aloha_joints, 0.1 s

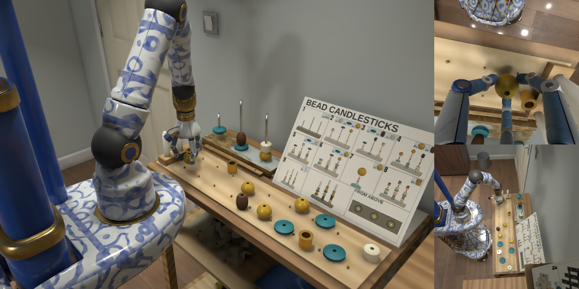R joints -5 30 26 125 -26 30 -19, 388 173 63, 0 0 -100, 33 94 0, 38, tips 0 -26 146, 24 14 146, -23 14 146. Torso joints 502. Base. Camera -252 -702 688, 58 66 -47, 74 -67 -4
[-0.085, 0.526, 0.462, 2.178, -0.462, 0.526, -0.333, 0.27, 0.000, -0.026, 0.146, 0.024, 0.014, 0.146, -0.023, 0.014, 0.146, 0.502, 0.000, 0.000, 0.000]

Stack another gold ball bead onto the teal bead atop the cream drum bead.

[-0.035, 0.531, 0.526, 2.019, -0.399, 0.694, -0.436, 0.16, 0.000, -0.018, 0.144, 0.014, 0.008, 0.142, -0.013, 0.008, 0.142, 0.502, 0.000, 0.000, 0.000]
